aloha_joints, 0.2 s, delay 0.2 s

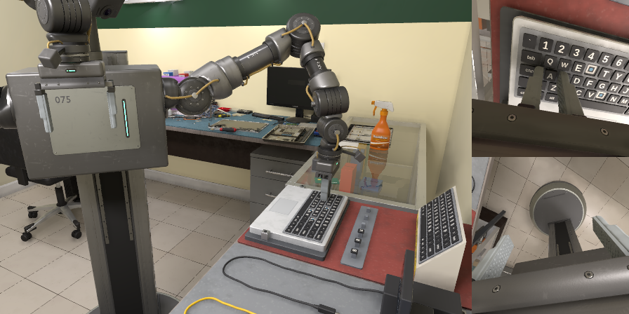R joints 145 4 -93 115 -61 48 -147, 317 2 1139, 0 0 -100, 0 -100 0, 110. L joints 13 120 -59 118 -40 8 -30, 208 634 847, 0 -1 -100, 74 -68 0, 20. Torso joints 655. Base. Camera 1048 125 1304, -91 25 -33, 26 96 -1
[0.235, 2.088, -1.026, 2.059, -0.698, 0.148, -0.525, 0.19, 2.523, 0.074, -1.616, 2.013, -1.073, 0.846, -2.568, 1.00, 0.655, 0.000, 0.000, 0.000]

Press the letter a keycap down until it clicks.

[0.237, 2.097, -1.022, 2.061, -0.701, 0.157, -0.524, 0.27, 2.523, 0.075, -1.615, 2.013, -1.073, 0.846, -2.568, 1.00, 0.655, 0.000, 0.000, 0.000]
